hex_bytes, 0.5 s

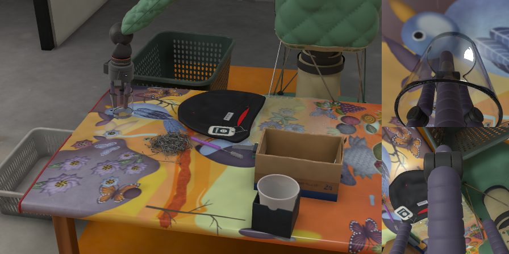R -25 547 1869, 0 100 0, 20 0 98, 102. L -254 866 1616, -9 99 -5, 87 10 48, 27. Camera 911, -1 51 86, 100 2 0

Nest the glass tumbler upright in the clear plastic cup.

8008008008008008000017C579435E8077F1778977
